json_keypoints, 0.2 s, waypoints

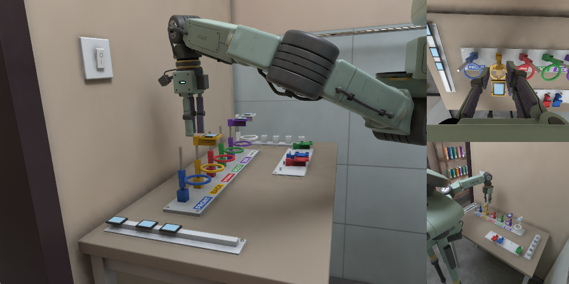R 717 119 177, 0 0 -100, 8 -100 0, 33. Base. Camera 313 834 324, 42 -88 -22, -90 -42 -5
{"arm": {"points": [717.1, 119.2, 296.7, 714.5, 145.4, 176.7, 718.6, 93.0, 176.7]}, "base": [0.0, 0.0, 0.000]}

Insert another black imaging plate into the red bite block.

{"arm": {"points": [698.7, 147.4, 311.5, 695.6, 178.9, 191.5, 700.6, 116.1, 191.4]}, "base": [-0.1, -0.2, 0.000]}
